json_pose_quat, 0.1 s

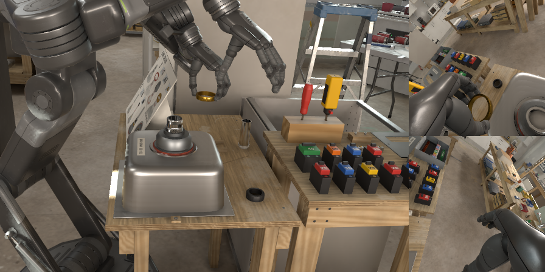R 529 -188 391, -1 0 -100, 100 0 -1, 96, tips 15 -12 123, 21 106 124, 4 106 125, -13 107 122, -28 104 102. L 377 46 267, 1 0 -100, -100 7 -1, 51, tips 15 -13 124, 21 -78 125, 4 -79 125, -12 -72 122, -27 -74 109. Base. Camera 675 -995 623, -25 88 -41, 95 30 7
{"right": {"position": [0.529, -0.188, 0.391], "rotation": [0.002, -0.707, -0.707, 0.002], "gripper": 0.096, "thumb": [0.015, -0.012, 0.123], "index": [0.021, 0.106, 0.124], "middle": [0.004, 0.106, 0.125], "ring": [-0.013, 0.107, 0.122], "little": [-0.028, 0.104, 0.102]}, "left": {"position": [0.377, 0.046, 0.267], "rotation": [0.000, -0.681, 0.733, -0.003], "gripper": 0.051, "thumb": [0.015, -0.013, 0.124], "index": [0.021, -0.078, 0.125], "middle": [0.004, -0.079, 0.125], "ring": [-0.012, -0.072, 0.122], "little": [-0.027, -0.074, 0.109]}, "base": [0.000, 0.000, 0.000]}

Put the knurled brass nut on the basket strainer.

{"right": {"rotation": [0.001, -0.707, -0.707, 0.002]}, "left": {"position": [0.358, 0.020, 0.271], "rotation": [-0.003, -0.731, 0.682, 0.001], "gripper": 0.036, "thumb": [0.015, -0.025, 0.123], "index": [0.020, -0.072, 0.125], "middle": [0.004, -0.074, 0.124]}}
